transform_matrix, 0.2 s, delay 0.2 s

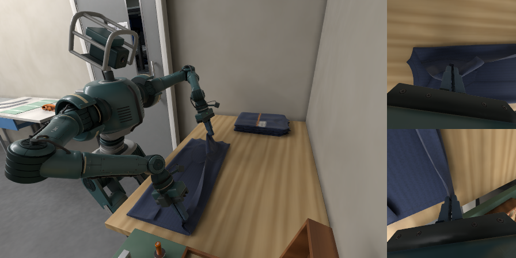R 480 -263 864, 43 1 -90, 90 0 43, 4. L 417 239 941, 33 -8 -94, -22 -97 0, 4. Base. Camera 731 -698 1402, -37 84 -40, 92 38 -6
right matrix: 0.000 0.905 0.426 0.480 1.000 -0.004 0.007 -0.263 0.008 0.426 -0.905 0.864; gripper: 0.004
left matrix: 0.916 -0.224 0.334 0.417 -0.210 -0.975 -0.078 0.239 0.343 0.002 -0.939 0.941; gripper: 0.004
base: 0.000 0.000 0.000

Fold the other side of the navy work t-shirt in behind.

right matrix: 0.000 0.887 0.462 0.470 1.000 -0.003 0.007 -0.262 0.007 0.461 -0.887 0.857; gripper: 0.000
left matrix: 0.916 -0.240 0.323 0.386 -0.224 -0.971 -0.085 0.239 0.334 0.006 -0.943 0.919; gripper: 0.006
